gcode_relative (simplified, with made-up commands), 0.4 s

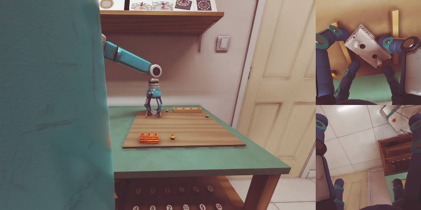R 274 -390 1247, 0 0 -100, 0 100 0, 126, tips 0 -73 123, 72 0 123, 0 72 123, -72 0 123. L 399 594 840, -1 -1 -100, -100 -9 1, 42, tips 0 28 123, 43 0 123, 0 -27 123, -43 0 123. Base. Head 60 16. Camera 124 81 1036, 49 83 -28, 86 -51 0

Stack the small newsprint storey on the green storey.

T2 G91 G1 X-0.2 Y-0.7 Z-11.3 A0.0 B0.0 C0.0 S41.5
